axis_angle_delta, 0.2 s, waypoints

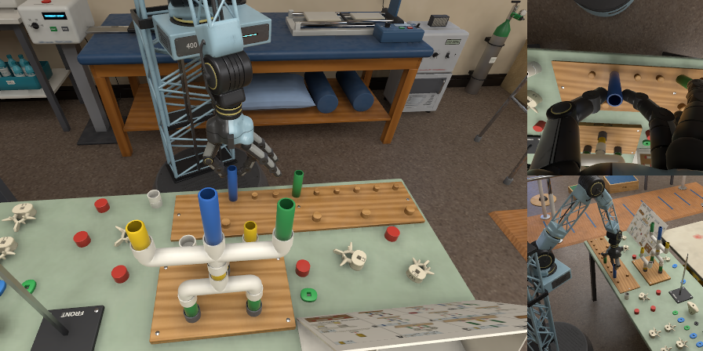R 570 -111 845, 1 -1 -100, 39 92 0, 21, tips 0 -24 175, 30 118 162, 0 21 178, -30 118 162. Base. Camera 1156 -356 1421, -63 37 -69, 49 87 2

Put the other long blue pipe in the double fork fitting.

position: 0.9 -0.5 4.0; gripper: 0.7; thumb: 0.0 1.1 -0.4; index: 0.0 -1.3 0.8; middle: 0.0 -1.5 -0.6; ring: 0.0 -1.3 0.8
base: 0.0 0.0 0.0
